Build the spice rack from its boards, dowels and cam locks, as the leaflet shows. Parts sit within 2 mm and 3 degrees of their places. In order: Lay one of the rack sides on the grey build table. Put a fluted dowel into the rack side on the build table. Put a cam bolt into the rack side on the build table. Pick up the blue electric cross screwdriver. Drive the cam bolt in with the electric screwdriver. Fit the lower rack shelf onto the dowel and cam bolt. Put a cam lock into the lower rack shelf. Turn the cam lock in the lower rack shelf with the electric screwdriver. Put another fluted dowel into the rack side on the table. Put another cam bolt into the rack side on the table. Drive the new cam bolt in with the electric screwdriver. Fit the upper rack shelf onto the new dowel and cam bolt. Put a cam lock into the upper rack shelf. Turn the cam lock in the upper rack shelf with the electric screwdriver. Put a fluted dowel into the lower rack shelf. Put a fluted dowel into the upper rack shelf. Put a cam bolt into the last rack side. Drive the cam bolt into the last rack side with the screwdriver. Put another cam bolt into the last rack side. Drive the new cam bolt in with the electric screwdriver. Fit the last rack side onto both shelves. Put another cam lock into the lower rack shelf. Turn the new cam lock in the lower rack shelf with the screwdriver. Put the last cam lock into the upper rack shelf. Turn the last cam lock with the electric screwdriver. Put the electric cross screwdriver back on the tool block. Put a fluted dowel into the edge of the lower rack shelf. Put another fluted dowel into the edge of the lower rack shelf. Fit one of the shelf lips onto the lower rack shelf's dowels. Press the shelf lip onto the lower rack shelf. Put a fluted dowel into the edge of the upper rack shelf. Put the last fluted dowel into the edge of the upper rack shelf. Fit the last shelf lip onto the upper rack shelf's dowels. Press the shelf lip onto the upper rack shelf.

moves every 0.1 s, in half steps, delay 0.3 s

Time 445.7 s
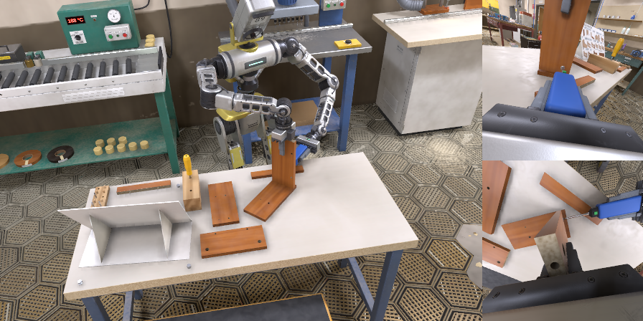C538 R528750582500600499561500579016e458686598 L545783616439509422421501562042e600745720

R501500503 L520498525
hold
hold
hold
hold
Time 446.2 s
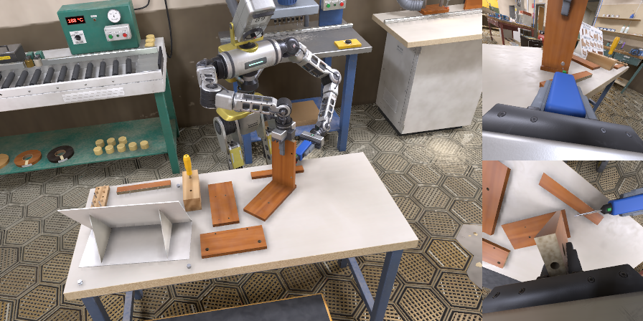C538 R528750583500600499562500579016e458686598 L551783624438510422421501562042e604741726

hold
hold
R500496500
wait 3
R500500500500500500528 L515494515
R499498502 L534486527
R499482502 L552468526504500502500
R499464502 L564448518506502500500
R497444501 L572432508509502499500
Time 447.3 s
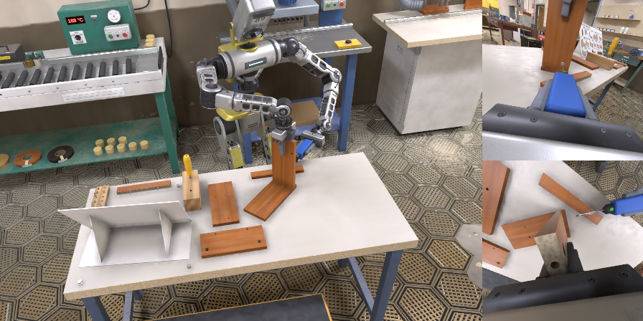C538 R528750583501600500562500579034e458686598 L553782626438510422421501562042e605740727

R498430499 L576422503511500500500
R500422500 L578416500512496498500
R499424502e503462508 L577416497512494498500
R497440503e501466507 L577414493512492496500
R493460501 L576412490514490497500
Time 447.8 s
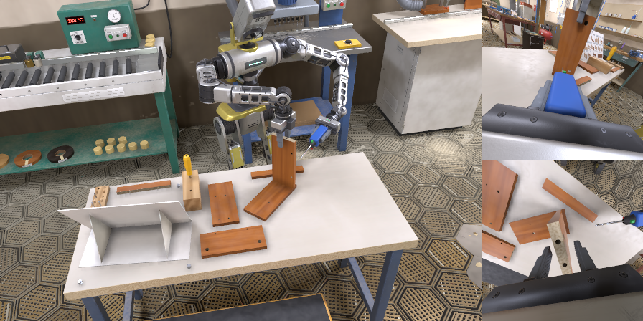C538 R528738583501600500562500579044e457681598 L570768630438516423422496562042e614723734

R496482500 L574410489514486497500
R498496499 L573410487513484495500
R500500500 L570410488511482494500
L567412489511478494500
L561412493511474494500
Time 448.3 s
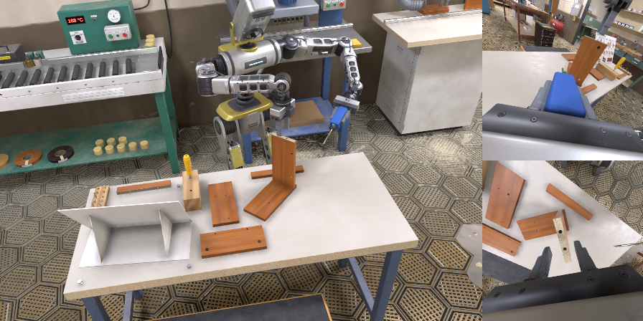C538 R527724583501600500562500579044e457674600 L593741628447530420415491553042e619704739

L559412498509472493500
L559414505507470494500
L557416513502466494500
L555418525499464493500
L548424535499464493500
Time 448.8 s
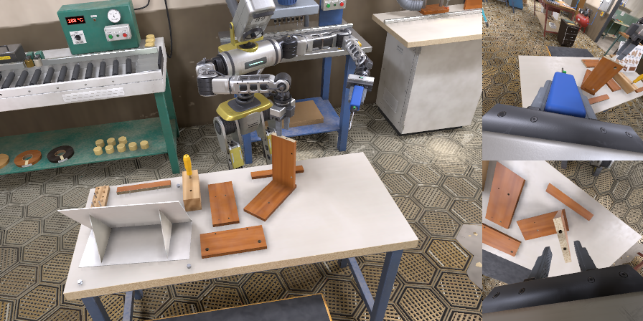C538 R527724583501600500562500579044e457674600 L611718626469542415405494531042e619694744

L538438535495468496500
L526456530493476497500
L514478519496488498500
L504492506
hold
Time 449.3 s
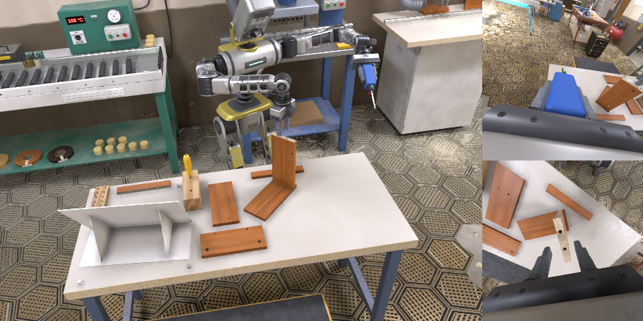C538 R527724583501600500562500579044e457674600 L624699633498542409400499502042e616691753

hold
hold
hold
hold
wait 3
L498498499
